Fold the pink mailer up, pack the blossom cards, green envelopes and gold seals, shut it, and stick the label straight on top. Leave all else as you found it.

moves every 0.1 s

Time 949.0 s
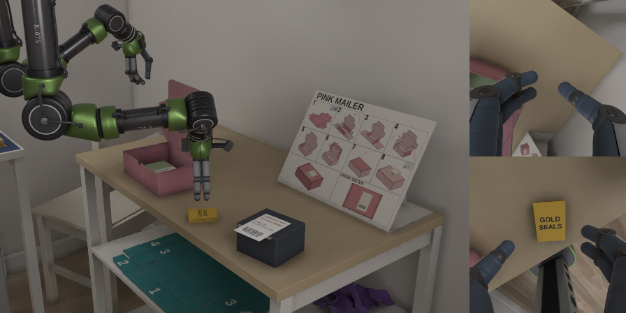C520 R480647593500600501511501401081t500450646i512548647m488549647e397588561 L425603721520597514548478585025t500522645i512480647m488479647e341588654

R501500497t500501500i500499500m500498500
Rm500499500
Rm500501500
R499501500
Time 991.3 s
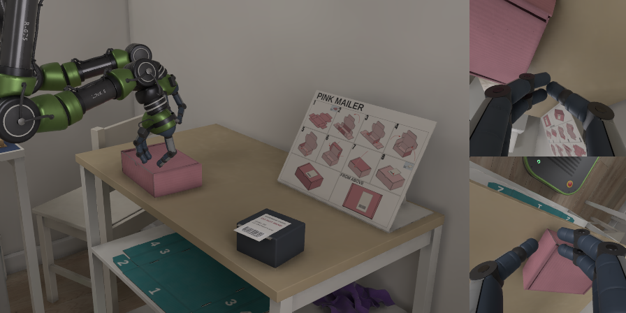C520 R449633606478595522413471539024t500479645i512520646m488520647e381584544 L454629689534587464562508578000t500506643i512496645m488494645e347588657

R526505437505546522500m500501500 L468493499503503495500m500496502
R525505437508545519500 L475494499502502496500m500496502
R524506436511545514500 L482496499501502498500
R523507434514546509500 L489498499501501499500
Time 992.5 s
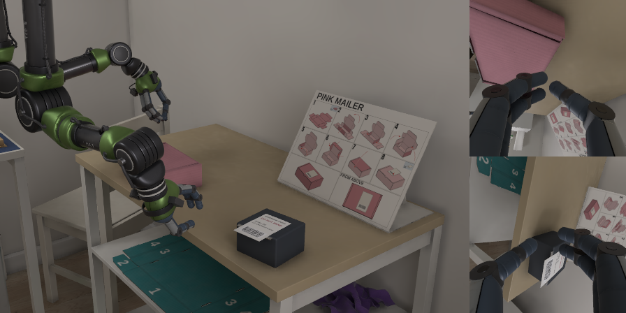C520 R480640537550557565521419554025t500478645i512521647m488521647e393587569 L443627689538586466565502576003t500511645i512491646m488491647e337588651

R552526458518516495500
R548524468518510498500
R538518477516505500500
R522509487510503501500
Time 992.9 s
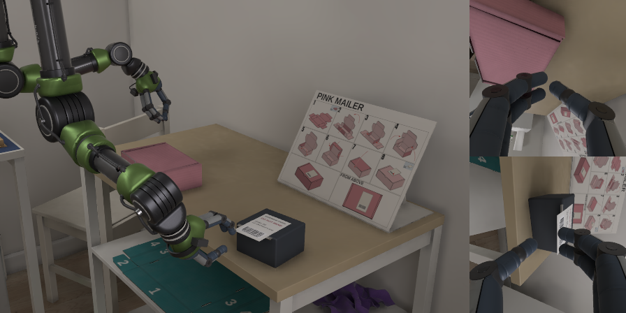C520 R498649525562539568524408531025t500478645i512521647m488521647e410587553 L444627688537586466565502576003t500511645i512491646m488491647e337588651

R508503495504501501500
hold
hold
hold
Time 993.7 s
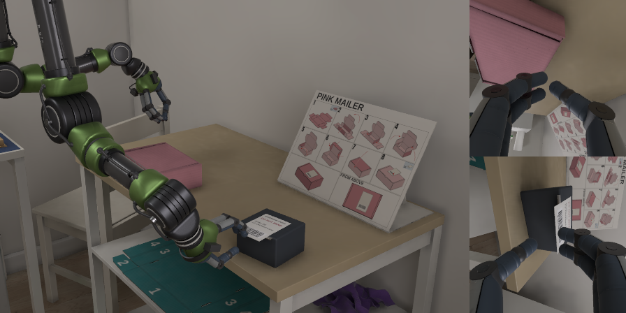C520 R503650528563537568526407527025t500478645i512521647m488521647e413587551 L444627688537586466565502576003t500511645i512491646m488491647e337588651

R515498517
R512499514
R507499508
hold
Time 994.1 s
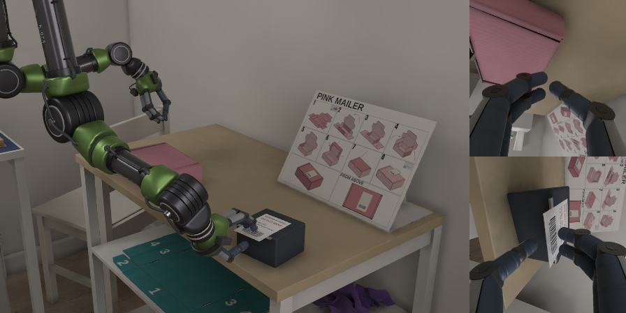C520 R508649533563537568526407527025t500478645i512521647m488521647e413587552 L443627688537586466565502576003t500511645i512491646m488491647e337588651

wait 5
R498499500
hold
hold
hold
Rt500504500i500495500m500496500
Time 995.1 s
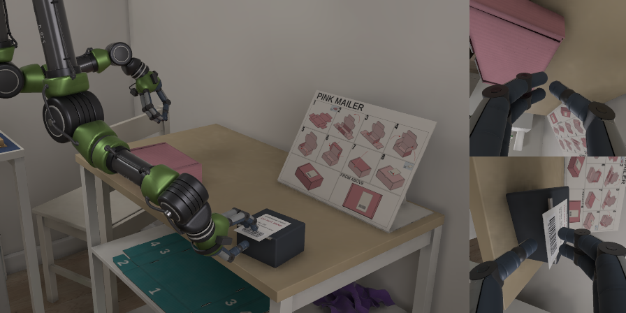C520 R508649533563537568526407527025t500478645i512521647m488521647e413587552 L443627688537586466565502576003t500511645i512491646m488491647e337588651

Rt500505500m500495500
Rt500505500i500494500m500495500
Rt500505500i500494500m500495500
Rt500505500i500494500m500495500
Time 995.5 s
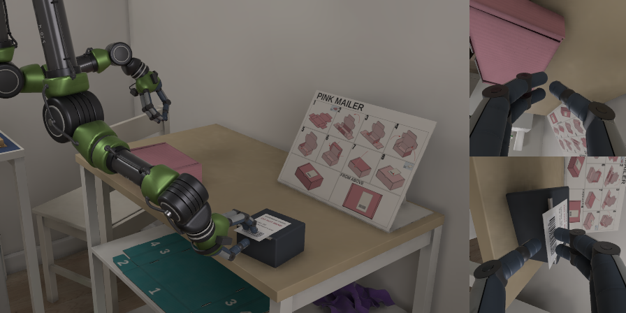C520 R508649533563537568526407527014t500484645i512515647m488516647e413587552 L443627688537586466565502576003t500511645i512491646m488491647e337588651

Rt500505500i500494500m500495500
Rt500505500i500494500m500495500
Rt500505500i500494500m500495500
Rt500505500i500494500m500495500
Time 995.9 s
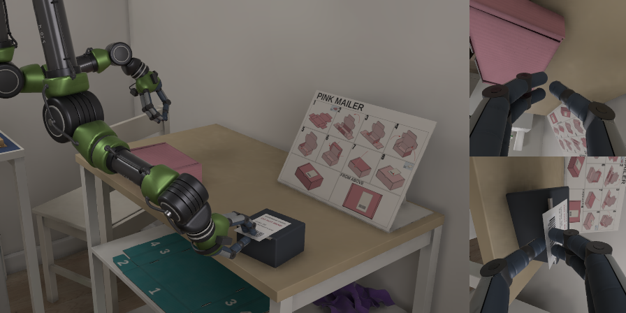C520 R508649533563537568526407527002t500490646i512509647m488510647e413587552 L443627688537586466565502576003t500511645i512491646m488491647e337588651

Rt500505500i500499499m500495500
Rt500503499i500495498m500497499
Rt500510495i500490495m500493496
Rt500516491i500484493m500487493
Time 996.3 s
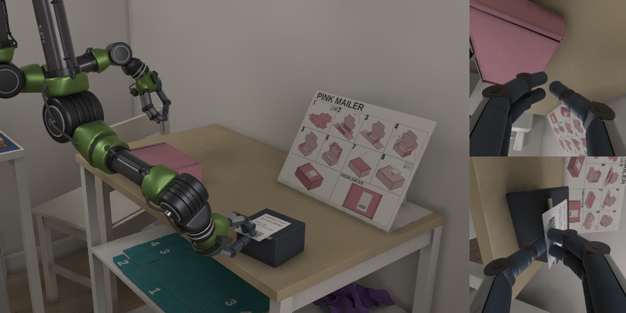C520 R508649533563537568525407527000t500493645i512507647m488508646e413587552 L443627688537586466565502576003t500511645i512491646m488491647e337588651

Rt500517490i500483492m500486493
R499498500t500517490
R497491499i500483492
R496482499t500516491
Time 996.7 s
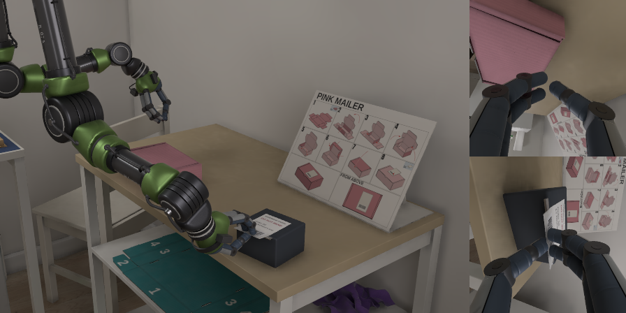C520 R508647533563537568525407527000t500494644i512507647m488507646e413587552 L443627688537586466565502576003t500511645i512491646m488491647e337588651

R494473498m500486493
R493465498
R493462499
R493461501
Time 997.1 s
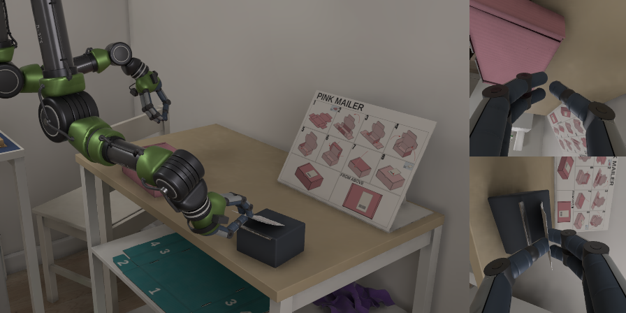C520 R506636533563538568526407527000t500495644i512506647m488507646e410587554 L443627688537586466565502576003t500511645i512491646m488491647e337588651

R493462501
R493462501
R493468501t500514493
R494474501
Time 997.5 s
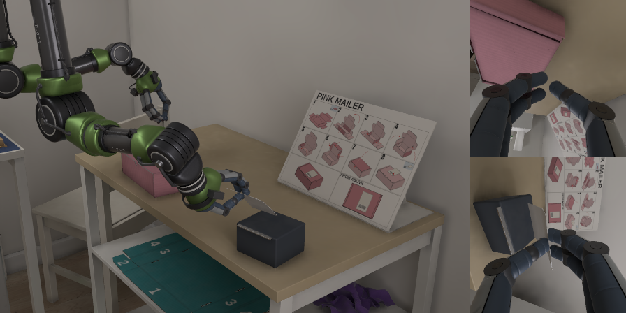C520 R504623533563538568526407528000t500495644i512506647m488507646e408588556 L443627688537586466565502576003t500511645i512491646m488491647e337588651

R496484501
hold
R499498500
hold
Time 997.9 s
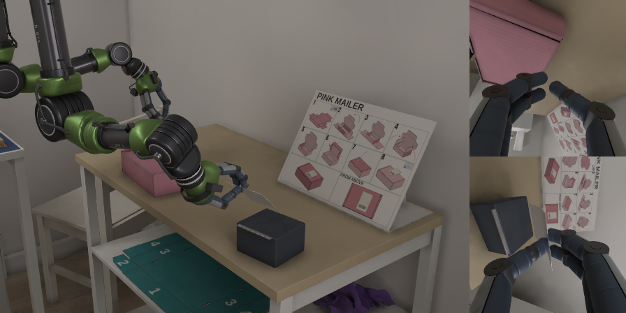C520 R504620533563537568526407527000t500495644i512506647m488507646e408588556 L443627688537586466565502576003t500511645i512491646m488491647e337588651

hold
R487499508499500498500
R476498518497501497500
R468498538494501502500
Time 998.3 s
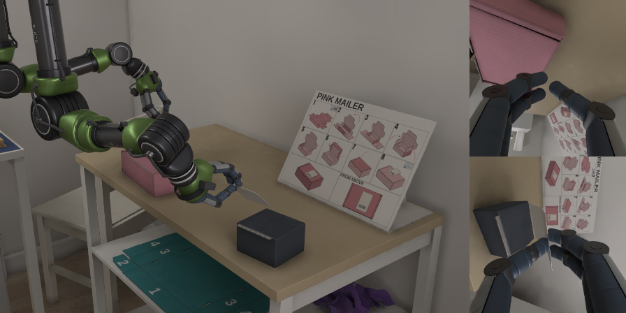C520 R499620537564538567524407529000t500495644i512506647m488507646e404588559 L444627688537586466565502576003t500511645i512491646m488491647e337588651

R469497556492500509500
R472499569488500519500
R475500572484502524500
R477500565480506523500
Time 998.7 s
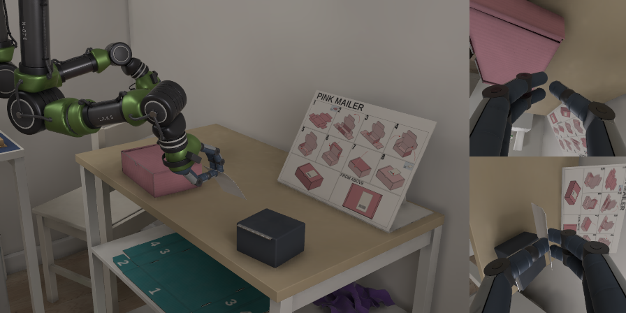C520 R489621561554562557545422543000t500495644i512506647m488507646e389587567 L443627689537586466565502576003t500511645i512491646m488491647e337588651

R477500555477509517500
R476499548476511511500
R474498544478511502500
R472497541481511493500t500513494m500485493
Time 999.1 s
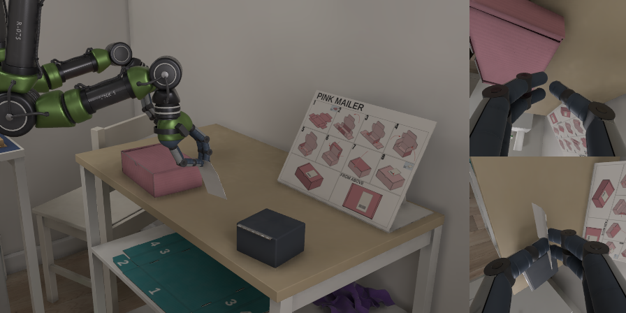C520 R480621578552581528559442556000t500495644i512506647m488507646e380586560 L443627688537586466565502576003t500511645i512491646m488491647e337588651

R469498540486509486500
R467500542496505479500
R466501545504500475500
R465500547514498474500
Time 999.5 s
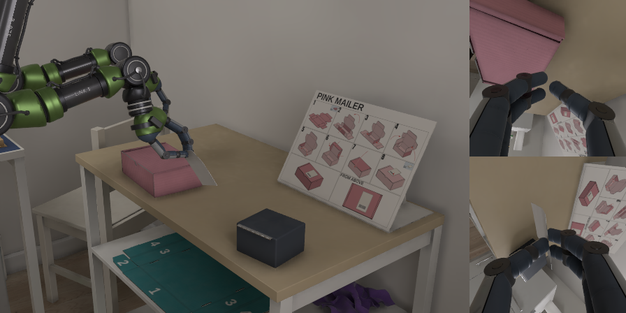C520 R469621593573566520546431556000t500495644i512506647m488507646e371580539 L443627689537586466565502576003t500511645i512491646m488491647e337588651

R464498549523496475500
R464500550528495480500
R466503551529495488500
R471507554526494496500
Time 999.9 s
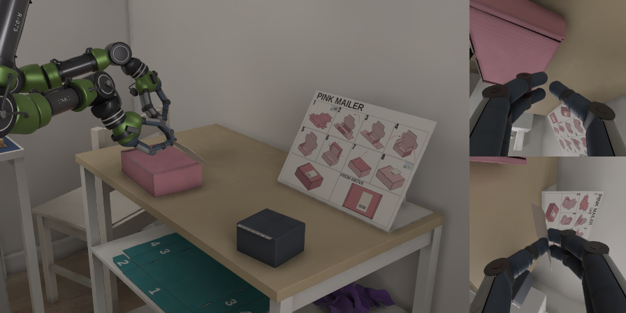C520 R457620611583538540526409532000t500495644i512506647m488507646e380574516 L443627688538586466565502576003t500511645i512491646m488491647e337588651

R479508560520494502500
R486507566513493504500
R491503573508494504500
R488503573504495503500
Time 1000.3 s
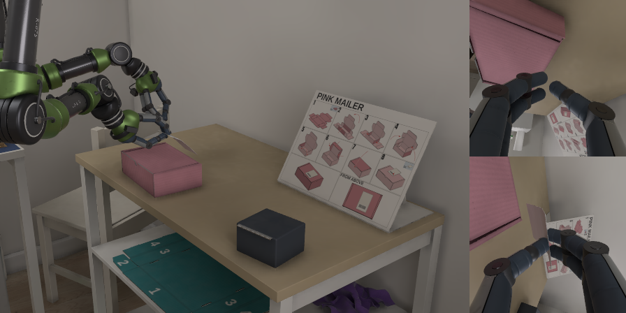C520 R451622635579534551528406519000t500495644i512506647m488507646e392579523 L443627688537586466565502576003t500511645i512491646m488491647e337588651

R480506570501497502500
R471512556499499502500
R465517536498501502500
R468520517498502502500
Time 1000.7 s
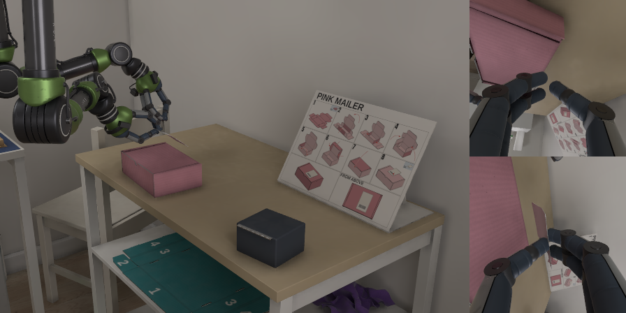C520 R441627654578536551530407520000t500495644i512506647m488507646e400586541 L443627689537586466565502576003t500511645i512491646m488491647e337588651

R479520505
R490520499
R494519497499500502500
R494518496498500503500 L502501495
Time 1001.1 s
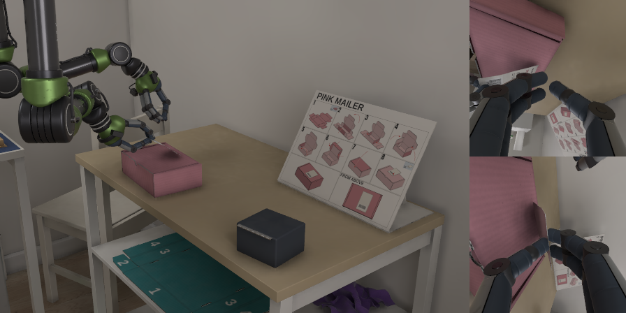C520 R437635654578538550532407521000t500495644i512506647m488507646e402586544 L443627688537586466565502576003t500511645i512491646m488491647e337588651

R493517496497500505500 L505504488
R493516495496500507500i500484492m500484492 L509507479
R494514495495500510500 L513510472
R496511497491500514500 L515512467
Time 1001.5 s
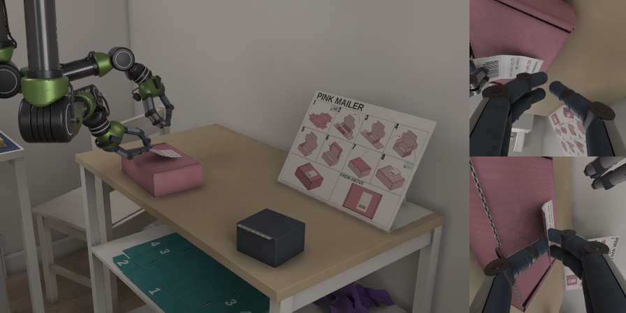C520 R435641652574548547540412526000t500495644i512506647m488507646e402587545 L447630681537586466565502576003t500511645i512491646m488491647e336588651

R500508499487500521500 L515514465
R502505502484500525500 L514517466
R503502503485500524500 L513520468
R503500502489500518500 L510521471
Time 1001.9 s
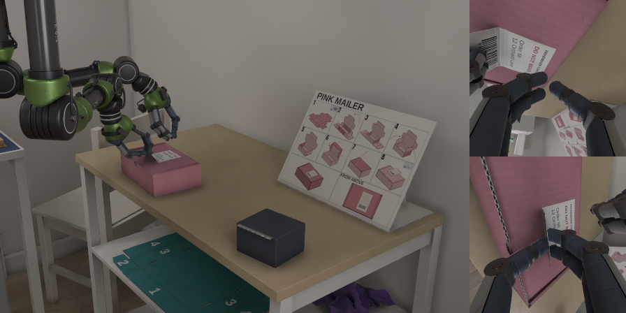C520 R435643653557574536562433540000t500495644i512506647m488507646e400588553 L453637669537586466565502576003t500511645i512491646m488491647e337588652

R501499501494500510500 L507519476
L504517483
R499500499499500501500 L502517491
L500517497
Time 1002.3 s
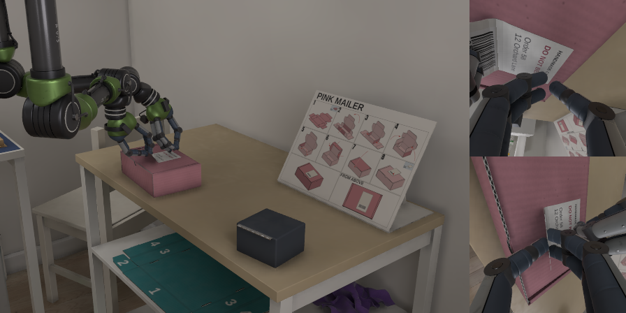C520 R435643653552579533566438543000t500494644i512506647m488506646e400588557 L454644664537586466565502576003t500511645i512491646m488491647e338588652

L500518500
L499515500
R500500500
Li500500502
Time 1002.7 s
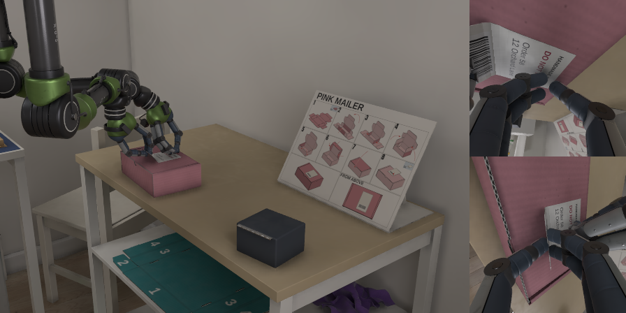C520 R435643653552578533566438543000t500494644i512506647m488506646e400588557 L455645663538586465565502576002t500511645i512491644m488491647e338588652

Li500499503
Li500498504
Li500498505
Rt500507497i500491496m500491496 L498512501
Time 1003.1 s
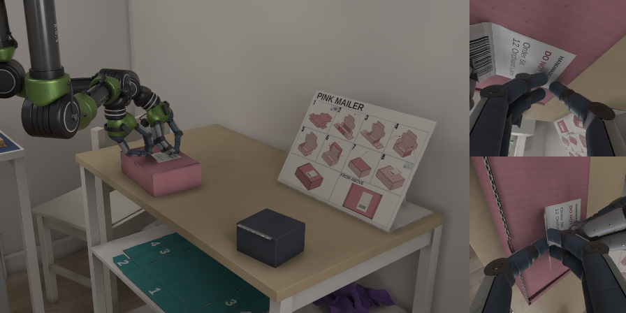C520 R435643653552578533566438543000t500494644i512506647m488506646e400588557 L455645663538586465565502576002t500511645i512492644m488491647e338588652

Rt500501500i500499500m500499500 Li500497505
Rt500499500i500501500m500501500 Li500497505
Rt500497500i500503500m500503500 Li500496505
Rt500496499i500504499m500504499 Li500495506
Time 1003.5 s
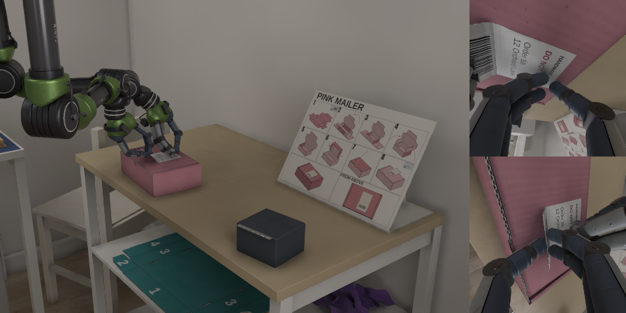C520 R435643652552578533566438543000t500491645i512508647m488508646e400588557 L455645663538586465565502576002t500511645i512492645m488491647e339588652

Rt500496500i500504500m500504500
Rt500497499 Li500494505
Ri500502500 Li500494505
R500500500 Li500493505
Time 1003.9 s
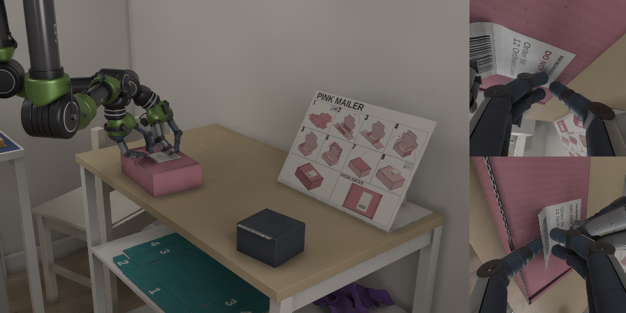C520 R435643653552578533566438543007t500487645i512511647m488511646e400588557 L455645664538586465565502576002t500511645i512492646m488491647e338588652

R499501499
R496502497
R494501496t500501500 Li500492505
R491500494t500502499
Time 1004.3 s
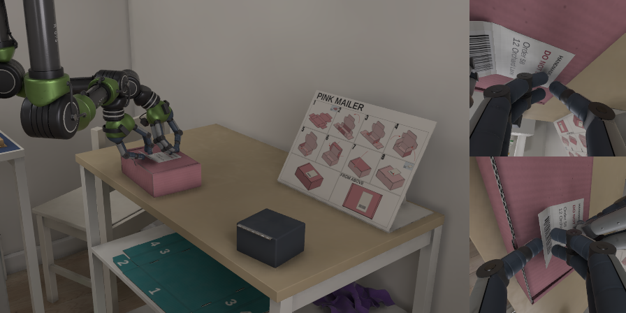C520 R434644652552578534566438542008t500486645i512512647m488511646e400588556 L455645664538586465565502576002t500511645i512492646m488491647e338588652

R489497493 Li500492505
R487496491
R486494490t500502498
R489495492t500500501i500501500
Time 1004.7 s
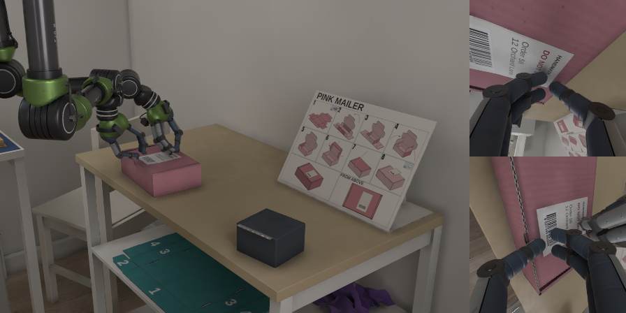C520 R430642649552578533566438542006t500489644i512512647m488511646e400588553 L455645664538586465565502576002t500511645i512491646m488491647e339588652

Rt500498501m500501500
R500500500 Li500491505
Rt500498501
Rm500501500 Li500490505
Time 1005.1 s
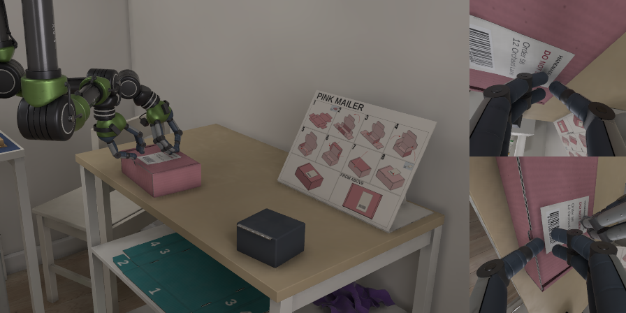C520 R429642648552578533566438543009t500486645i512513647m488512646e400588552 L455645664538586465565502576002t500511645i512492646m488491647e339588652

hold
Li500490505
hold
R503501501
R503502502
Li500489505
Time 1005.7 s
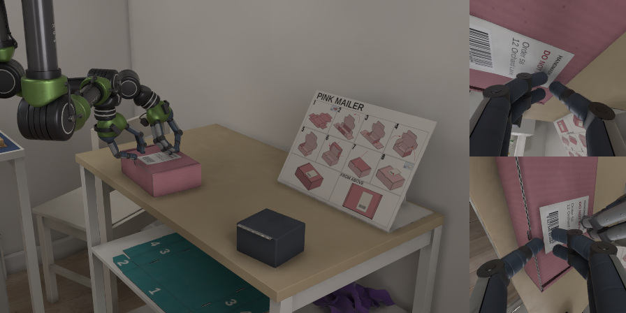C520 R429642648552578533566438543010t500486646i512513647m488513646e400588552 L455645664538586465565502576003t500511645i512491646m488491647e339588652

R502501501
hold
hold
Li500489506
R499498496 L498510499
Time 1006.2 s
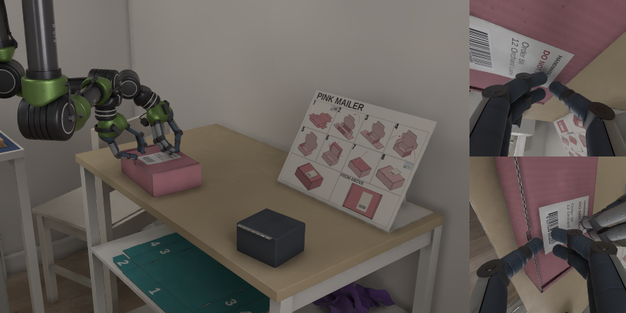C520 R429642648552578533566438543010t500486646i512513647m488513646e400588552 L455645664538586465565502576003t500511645i512491646m488491647e339588652

R494492488 L498501499
R493487477 L495494497
R497483464 L488491493i500488505
R504481455 L482492488
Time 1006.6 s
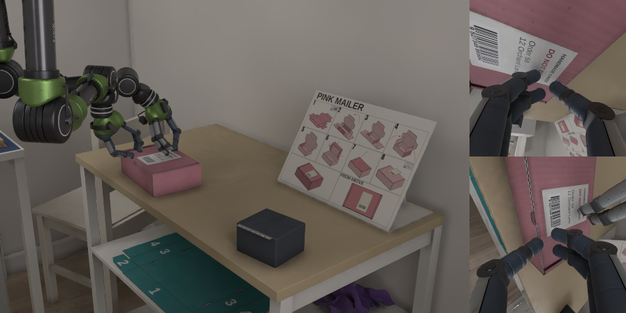C520 R428638640552579533566438543010t500486646i512513647m488513646e399587545 L453643663537586466565503576008t500511645i512481652m488491647e337588652

R510481451 L478497486i500504498
R514483451 L480506487i500509495
R517485452 L488515492i500509495
R518485453 L496517497
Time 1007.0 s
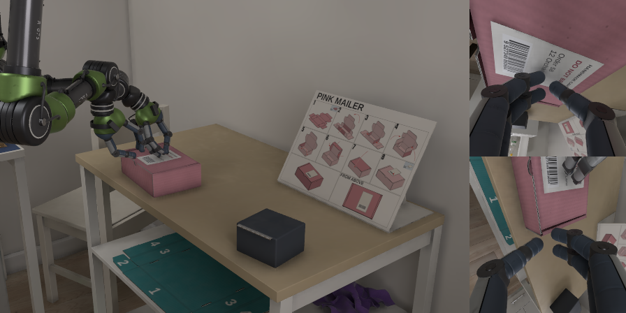C520 R434631622552579534566438543010t500486646i512513647m488513646e392582530 L447645658538586466565502576004t500511645i512489647m488491647e330588651

R518485453
R516486457 L499506501i500502500
R514488464 L499498502i500502501
R510492475 L496493500
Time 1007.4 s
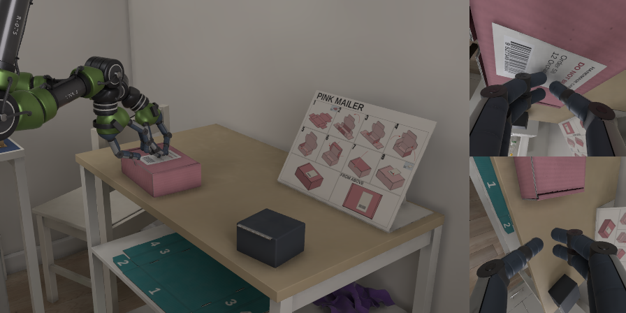C520 R440627607552579534566438543010t500486646i512513647m488513646e379577523 L447645658537586466565502576003t500511645i512490646m488491647e330588651

R505496487 L489489495i500501501
L482490489
R499499499 L477497486
L480507487
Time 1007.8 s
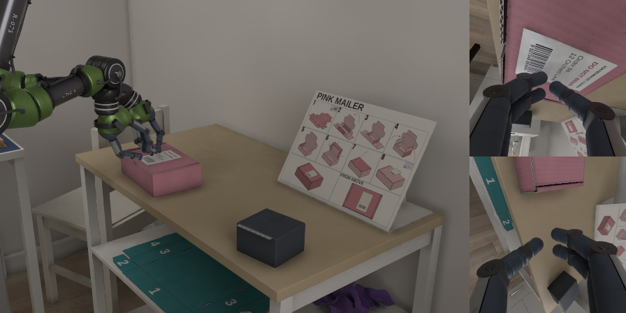C520 R440626605552579533566438543010t500486646i512513647m488513646e375575523 L441643655537586466565502576003t500511645i512491647m488491647e324587651

L487515492
L495516497
L499511500
L499503501i500499501
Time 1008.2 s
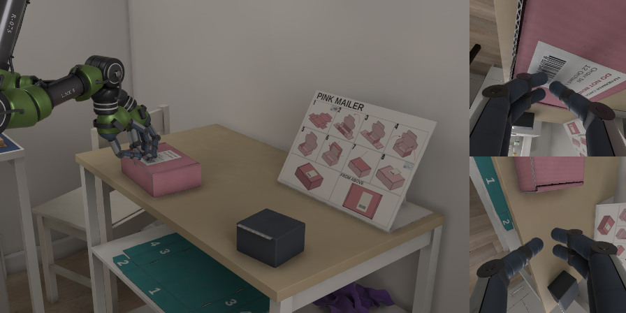C520 R440626605552579533566438543010t500486646i512513647m488513646e375575523 L439645653538586465565502576002t500511645i512492646m488491647e321586651

L500492501
L500486501i500498501
L500486501
hold
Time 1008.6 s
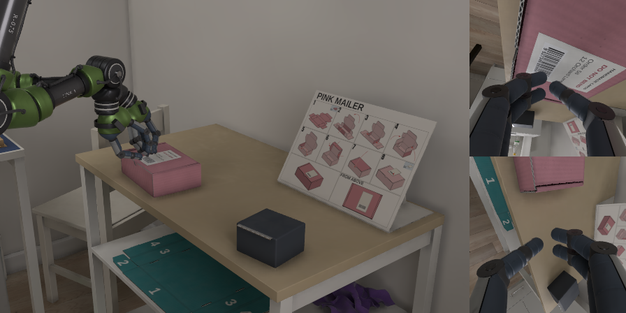C520 R441626605552579533566438543010t500486646i512513647m488513646e375575522 L439642653537586466565502576003t500511645i512490647m488491647e321587651

L499498500
hold
hold
hold
hold
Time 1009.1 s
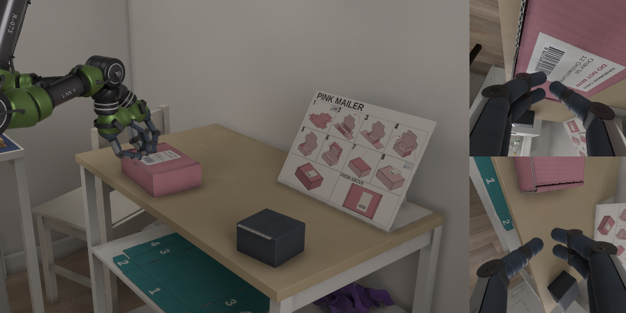C520 R440626605552579533566438543010t500486646i512513647m488513646e375575522 L439642653537586466565502576003t500511645i512490647m488491647e321586651

R499500499 L501501500
hold
hold
hold
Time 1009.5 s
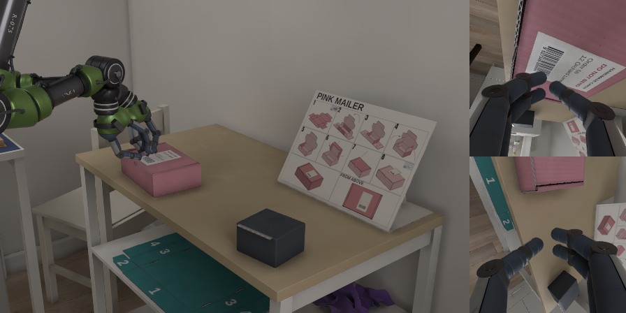C520 R440626605552579533566438543010t500486646i512513647m488513646e375575522 L439642653538586466565502576003t500511645i512490647m488491647e321587651

Rt500497500i500504500m500503500 L497488504499497502500t500503500i500497500m500496500
Rt500488500i500512500m500512500 L493476510499493504500t500512500i500489500m500488500
Rt500480500i500520500m500520500 L488465519499490506500t500520500i500481500m500480500
Rt500475500i500525500m500525500 L484463528499488507500t500525500i500476500m500476500
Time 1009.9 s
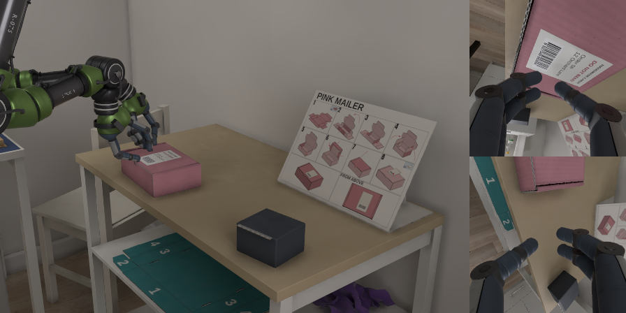C520 R440626605552579533566438543030t500476646i512522647m488522646e375575522 L437635657536587467559506580023t500521646i512481647m488481647e321586650

Rt500473500i500527500m500528500 L481468537499486508500t500527500i500472500m500472500
Rt500473500i500528500m500528500 L479475542499486509500t500527500i500471500m500472500
L478481546499486509500t500522500i500476500m500476500
Rt500490499 L477483548499486509500
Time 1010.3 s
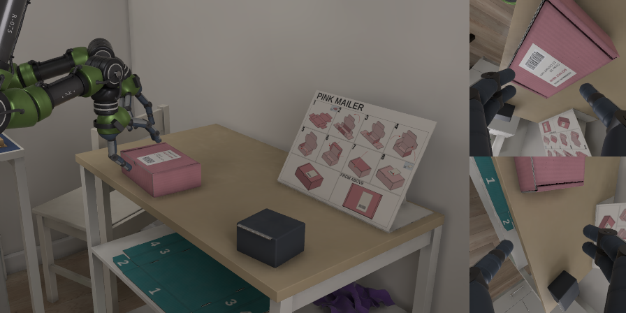C520 R440626605552579533566438543092t500444646i512554647m488554647e375575522 L430625671533590472544512589087t500553646i512449647m488449647e322587648

L477484548499486509500m500493499
L477484547500486508500
L480487541500488507500
L484490532500491506500
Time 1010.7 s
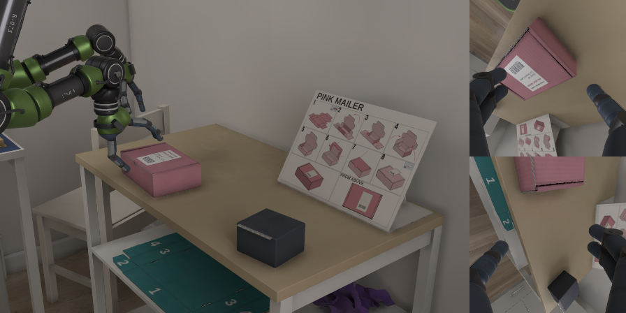C520 R440626605552579533566438543099t500441645i512558647m488558647e375575522 L421620688529593475527517595099t500559646i512442647m488442647e327587646

L491494519500495504500
L496497509
hold
hold
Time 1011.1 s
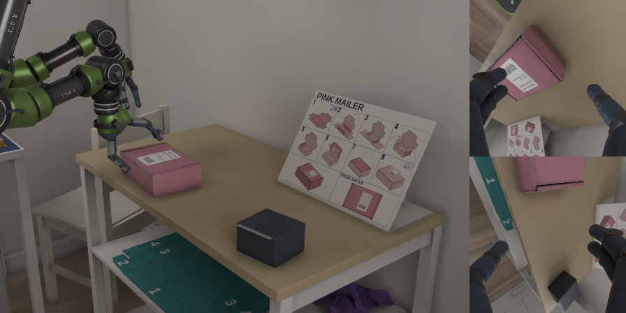C520 R440626605552579533566438543099t500441645i512558647m488558647e375575522 L419618693526593476522518596099t500559646i512442647m488442646e329588647

hold
hold
hold
R499499500
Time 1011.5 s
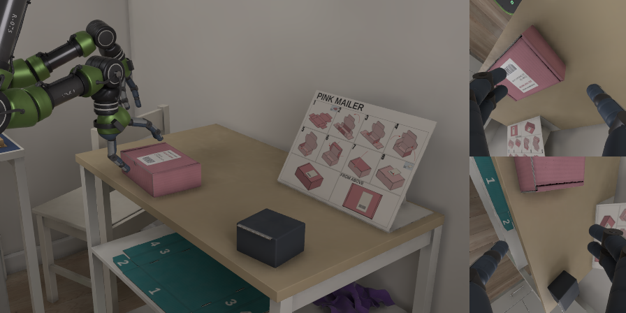C520 R440626605552579533566438543099t500441645i512558647m488558647e375575522 L419618693526594477522518596099t500559646i512442647m488442646e329588647

hold
hold
